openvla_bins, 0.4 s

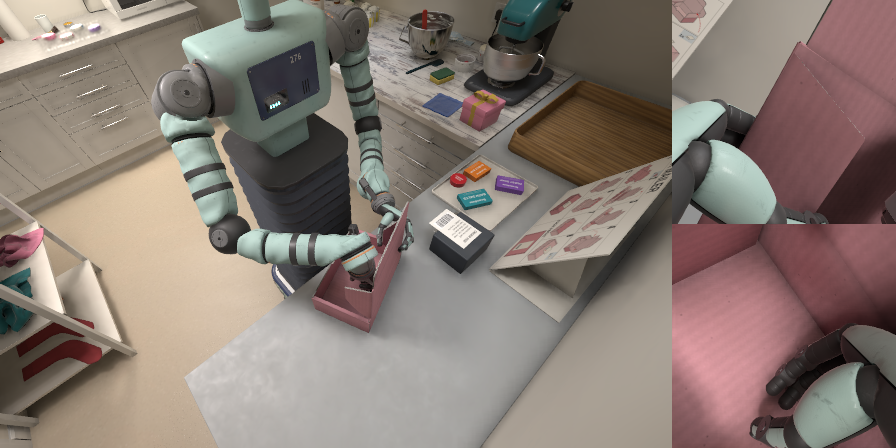R 60 151 831, -40 36 84, 88 41 24, 17, tips 13 24 105, 18 54 105, 4 53 105. L 137 50 758, -30 86 -41, -92 -16 36, 39, tips 12 -10 105, 18 -65 105, 3 -59 106. Base. Camera 1676, -7 -60 -79

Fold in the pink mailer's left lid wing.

128 128 128 128 128 128 127 128 128 128 128 128 128 127 129 128 128 128 128 128 128 128 38 129 112 126 128 137 126 128 129 126 128 128 128
